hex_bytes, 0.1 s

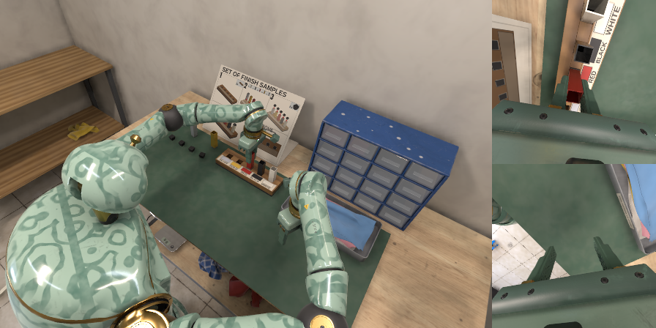R 168 723 425, -1 100 0, 85 1 53, 66. L 56 792 797, 0 100 -1, -59 0 -80, 20. Base. Camera 884, 3 72 69, 100 -5 0

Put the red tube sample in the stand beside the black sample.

80080080080080080065C809806819800800800DEA800800800
